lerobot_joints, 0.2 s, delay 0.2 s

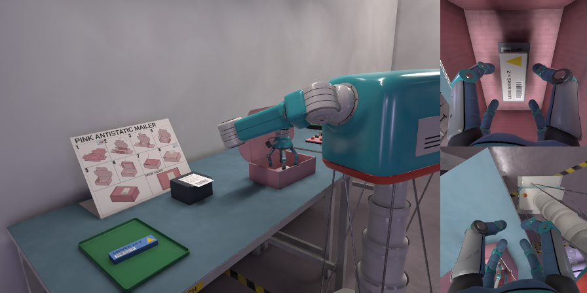R joints 62 49 -53 137 84 -99 -39, 296 -151 946, 0 9 -100, -70 71 7, 35, tips 0 -24 123, 25 0 123, 0 24 123, -25 0 123. L joints 57 43 -60 114 -109 96 137, 386 157 857, -2 0 -100, 49 87 -1, 83, tips 0 48 123, 48 0 123, 0 -48 123, -48 0 123. Torso joints 437. Base. Camera -606 869 1282, 89 -38 -27, -41 -91 -5
{"right_j1.pos": 62.0, "right_j2.pos": 49.1, "right_j3.pos": -53.0, "right_j4.pos": 137.2, "right_j5.pos": 84.0, "right_j6.pos": -99.1, "right_j7.pos": -38.6, "right_grip.pos": 28, "right_thumb_x.pos": 0.0, "right_thumb_y.pos": -24.4, "right_thumb_z.pos": 123.0, "right_index_x.pos": 24.6, "right_index_y.pos": 0.0, "right_index_z.pos": 122.8, "right_middle_x.pos": 0.0, "right_middle_y.pos": 24.5, "right_middle_z.pos": 123.4, "right_ring_x.pos": -24.7, "right_ring_y.pos": 0.0, "right_ring_z.pos": 122.8, "left_j1.pos": 57.5, "left_j2.pos": 42.9, "left_j3.pos": -60.3, "left_j4.pos": 113.5, "left_j5.pos": -109.2, "left_j6.pos": 95.9, "left_j7.pos": 136.9, "left_grip.pos": 65, "left_thumb_x.pos": 0.0, "left_thumb_y.pos": 47.9, "left_thumb_z.pos": 122.8, "left_index_x.pos": 47.6, "left_index_y.pos": 0.0, "left_index_z.pos": 122.8, "left_middle_x.pos": 0.0, "left_middle_y.pos": -48.0, "left_middle_z.pos": 123.1, "left_ring_x.pos": -47.9, "left_ring_y.pos": 0.0, "left_ring_z.pos": 122.7, "t1.pos": 436.7, "forward.pos": 0.0, "left.pos": 0.0, "turn_left.pos": 0.0}

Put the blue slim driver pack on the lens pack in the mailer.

{"right_j1.pos": 62.2, "right_j2.pos": 49.1, "right_j3.pos": -52.9, "right_j4.pos": 137.2, "right_j5.pos": 84.3, "right_j6.pos": -99.2, "right_j7.pos": -38.4, "right_grip.pos": 28, "right_thumb_x.pos": 0.0, "right_thumb_y.pos": -24.5, "right_thumb_z.pos": 123.0, "right_index_x.pos": 24.7, "right_index_y.pos": 0.0, "right_index_z.pos": 122.8, "right_middle_x.pos": 0.0, "right_middle_y.pos": 24.6, "right_middle_z.pos": 123.4, "right_ring_x.pos": -24.8, "right_ring_y.pos": 0.0, "right_ring_z.pos": 122.7, "left_j1.pos": 60.6, "left_j2.pos": 50.6, "left_j3.pos": -55.1, "left_j4.pos": 121.4, "left_j5.pos": -100.2, "left_j6.pos": 99.6, "left_j7.pos": 139.4, "left_grip.pos": 64, "left_thumb_x.pos": 0.0, "left_thumb_y.pos": 46.9, "left_thumb_z.pos": 122.8, "left_index_x.pos": 47.8, "left_index_y.pos": 0.0, "left_index_z.pos": 122.9, "left_middle_x.pos": 0.0, "left_middle_y.pos": -47.0, "left_middle_z.pos": 123.1, "left_ring_x.pos": -46.9, "left_ring_y.pos": 0.0, "left_ring_z.pos": 122.7, "t1.pos": 435.5, "forward.pos": 0.0, "left.pos": 0.0, "turn_left.pos": 0.0}
